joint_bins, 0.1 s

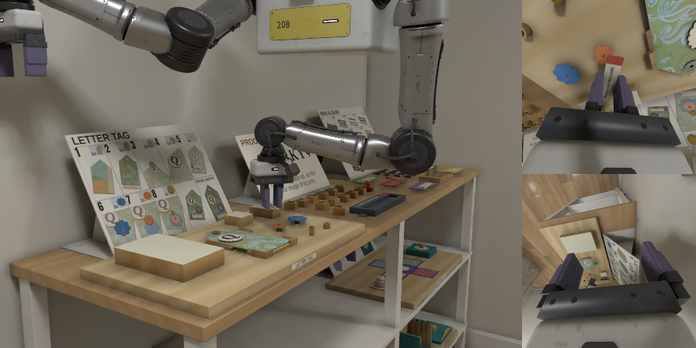R joints 64 -21 49 80 -58 -113 -44, 610 -315 403, 0 0 -100, 0 -100 0, 94. L joints -9 2 -69 107 -7 -101 118, 119 -80 90, 0 0 -100, 78 -63 0, 19. Torso joints 754. Base. Camera 1192 627 384, -81 -56 -17, -57 82 0

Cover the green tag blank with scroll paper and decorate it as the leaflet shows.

128 128 128 128 128 128 128 255 140 136 128 129 143 130 105 1 128 128 128 128
